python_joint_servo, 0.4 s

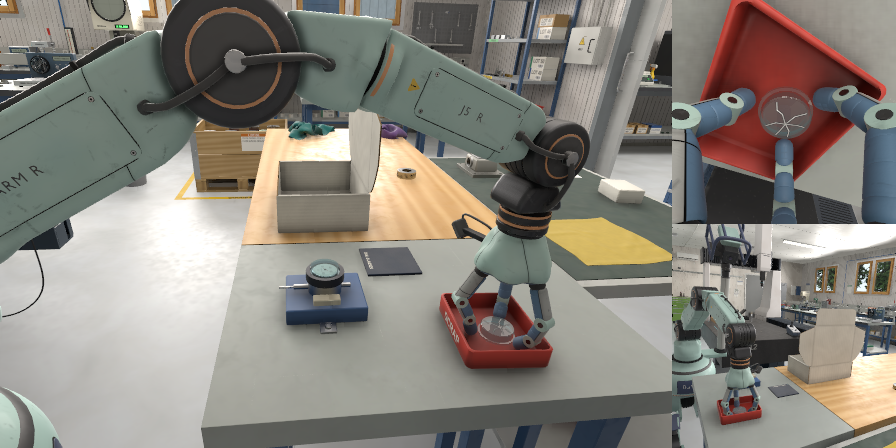R joints -4 43 57 -1 68 13, 621 43 19, 0 0 -100, 99 -16 0, 56, tips 0 -36 147, 31 18 146, -31 18 146. Torso joints 179. Base. Camera 295 -351 376, 20 89 -41, 98 -21 2
arm.servo_j([-0.067, 0.758, 1.001, -0.010, 1.195, 0.229])
arm.gripper.move(0.056)
arm.move_thumb(0.000, -0.036, 0.147)
arm.move_index(0.031, 0.018, 0.146)
arm.move_middle(-0.031, 0.018, 0.146)
torso.move(0.179)
base.move(0.000, 0.000, 0.000)

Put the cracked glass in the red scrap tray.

arm.servo_j([-0.071, 0.664, 1.046, -0.018, 1.191, 0.235])
arm.gripper.move(0.055)
